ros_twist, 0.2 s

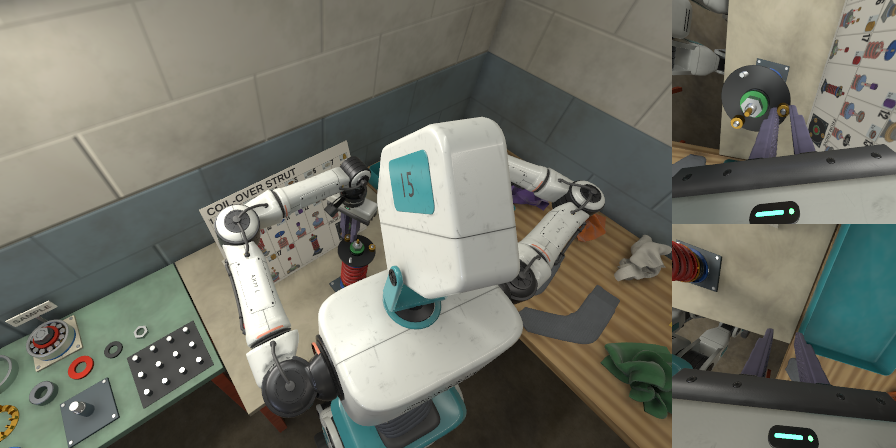R 372 -350 1027, 0 0 -100, 36 -93 0, 36. L 411 -62 1023, 1 -1 -100, 85 53 0, 18. Base. Camera -102 238 1856, 54 -27 -80, -42 -91 2

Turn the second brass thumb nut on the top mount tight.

right_twist: {linear: {x: 0.000, y: 0.000, z: 0.000}, angular: {x: 0.00, y: 0.00, z: 0.00}}
right_gripper: {position: 0.036}
left_twist: {linear: {x: 0.000, y: 0.000, z: 0.000}, angular: {x: 0.00, y: 0.00, z: 0.00}}
left_gripper: {position: 0.033}
cmd_vel: {linear: {x: 0.000, y: 0.000}, angular: {z: 0.00}}
